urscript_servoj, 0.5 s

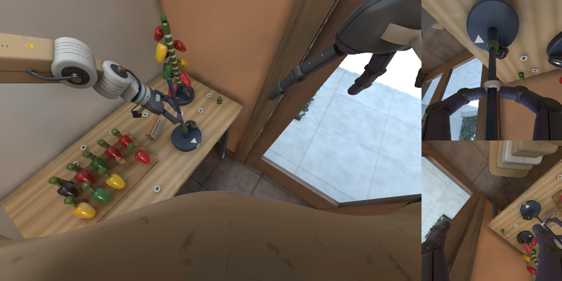R joints 143 33 -87 131 -83 45 101, 267 -201 1235, 15 0 -99, -3 100 0, 126, tips 0 -75 146, 0 74 147. L joints 98 31 -121 103 -28 2 1, 428 92 976, 17 -54 -82, 94 34 -3, 17, tips 0 18 130, 0 -16 131. Torso joints 586. Base. Camera 80 -4 1435, 45 -3 -89, -6 -100 0
servoj([2.4936, 0.5680, -1.5194, 2.2947, -1.4525, 0.7795, 1.7605]) # right
rq_move(0) # right
set_thumb([0.000, -0.075, 0.146]) # right
set_index([0.000, 0.074, 0.147]) # right
servoj([1.7123, 0.5488, -2.1082, 1.7926, -0.4876, 0.0418, 0.0156]) # left
rq_move(220) # left
set_thumb([0.000, 0.018, 0.130]) # left
set_index([0.000, -0.016, 0.131]) # left
set_torso([0.586])
set_base([0.000, 0.000, 0.0000])

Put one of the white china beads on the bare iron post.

servoj([2.4932, 0.5677, -1.5194, 2.2952, -1.4522, 0.7795, 1.7613]) # right
set_thumb([0.000, -0.074, 0.146]) # right
servoj([1.5009, 0.4973, -2.1404, 1.6322, -0.3696, -0.0057, -0.1253]) # left
rq_move(250) # left
set_thumb([0.000, 0.007, 0.123]) # left
set_index([0.000, 0.002, 0.120]) # left
set_base([0.000, 0.000, 0.0001])
